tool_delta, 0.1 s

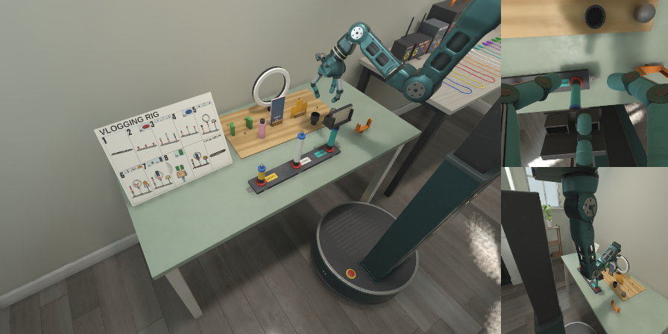R 311 623 925, 6 100 -5, 100 -7 -7, 60, tips 0 -39 153, 33 19 153, -33 19 152. Base. Camera 846, 0 76 65, 100 0 0

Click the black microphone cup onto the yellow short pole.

R533492537503502507500t500500500i500500500m500500500 B500500500
